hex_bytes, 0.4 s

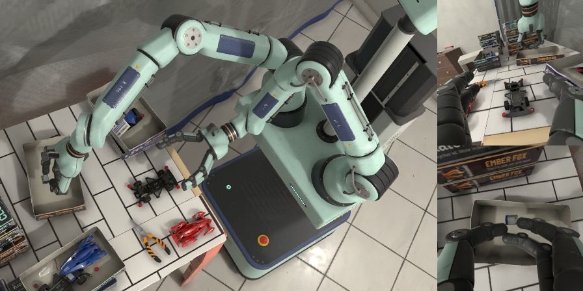R -240 1473 624, -44 89 -14, -30 0 95, 2, tips 0 -16 162, 15 21 162, -15 -4 156. L 118 1433 683, -83 22 -52, -49 15 86, 136, tips 0 78 176, 15 -83 178, -15 -77 178. Camera 1547, 15 87 46, 98 -17 0

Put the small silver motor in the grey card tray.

7BA80188C800800800FFF80080A7E980080680C8008008008008008008008008001DD800800800800832803800800800
